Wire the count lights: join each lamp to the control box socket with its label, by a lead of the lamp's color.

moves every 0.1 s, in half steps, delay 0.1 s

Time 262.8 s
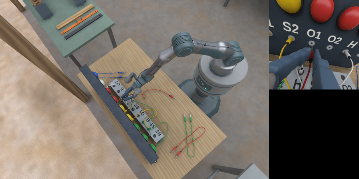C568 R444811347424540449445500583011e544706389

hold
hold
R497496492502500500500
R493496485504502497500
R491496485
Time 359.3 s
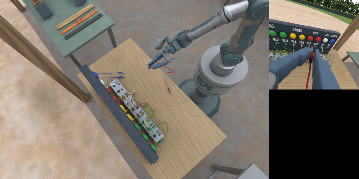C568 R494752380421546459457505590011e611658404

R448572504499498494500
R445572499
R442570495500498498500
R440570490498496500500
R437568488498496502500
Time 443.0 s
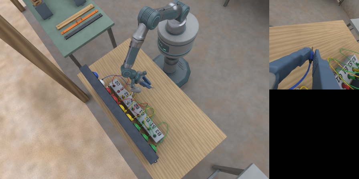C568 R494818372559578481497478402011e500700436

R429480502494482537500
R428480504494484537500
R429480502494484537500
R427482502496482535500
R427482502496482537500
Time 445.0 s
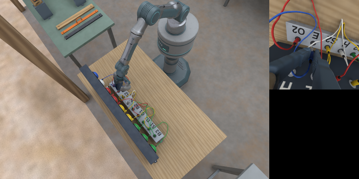C568 R434822372474593475562496421011e499697440

hold
hold
hold
hold
R501506504498500502500
R501514506497500505500
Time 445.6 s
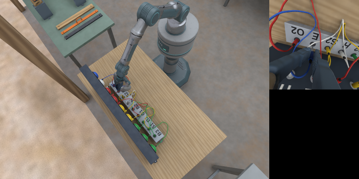C568 R434823372474593475562496421011e499698440

R501516506
R501512504
R500510502
R500510502
R500510502
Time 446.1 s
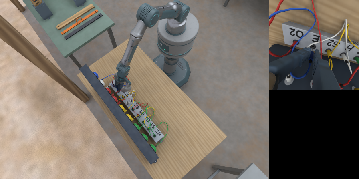C568 R434827372472592474562496421011e498700439

R500510502
hold
hold
hold
R502504502
R502512502500500498500
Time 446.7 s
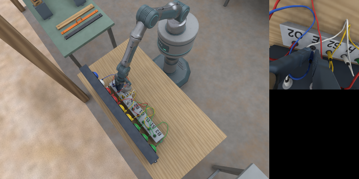C568 R434829372473592474562496421011e497701438

R500518502
R500520502
R503526504
R503524504
R503526504502500498500
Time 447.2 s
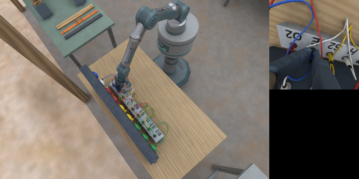C568 R434832372472592473562496421011e496703437

R503526504
R503526504
R503524504
R503526504
R503524504
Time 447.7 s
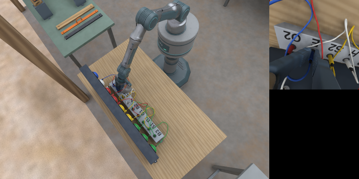C568 R434834372472592473562496421011e495705436

R503522504503500495500
hold
hold
R503512504502500498500
R503504504500500500500
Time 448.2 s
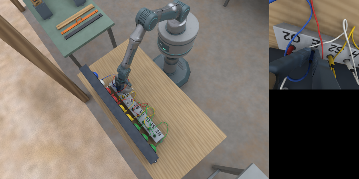C568 R434835372473592473562496421011e495705436

R503500504
R503496504
R503494504
hold
hold
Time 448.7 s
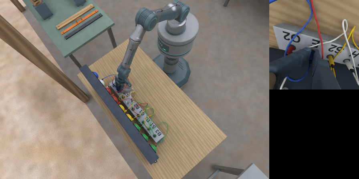C568 R434835372473593474562496422011e496704437

R501494504500500500512
hold
hold
hold
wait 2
R503492504
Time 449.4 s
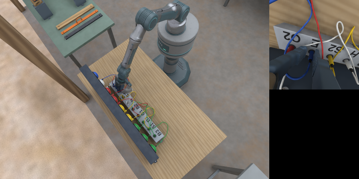C568 R434834372473593474562496422023e496704437

R507482505
R514460510
R521436517
R529418528
R538406536
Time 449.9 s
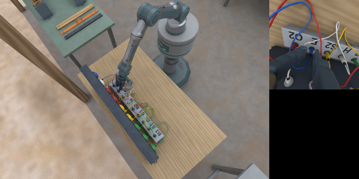C568 R438823375473592473562496422023e501694441

R548402543
R554406546
R558410547
R558412547
R558412547
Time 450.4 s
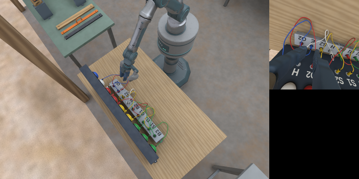C568 R450801385472592473562496422023e512678453

R558412545
R553420540
R542436532
R526460522
R512482510
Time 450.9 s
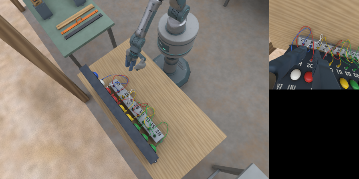C568 R463782395472592473562496421023e529664470

hold
hold
hold
hold
hold
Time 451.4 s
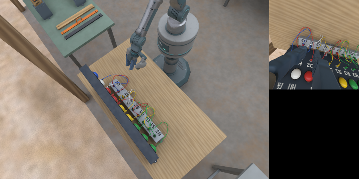C568 R463781395473593474562496421023e530664470

hold
hold
hold
hold
hold
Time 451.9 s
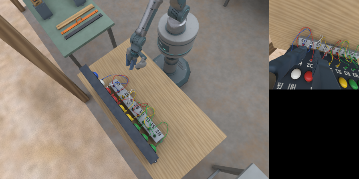C568 R463781395473593474562496421023e530664470

done
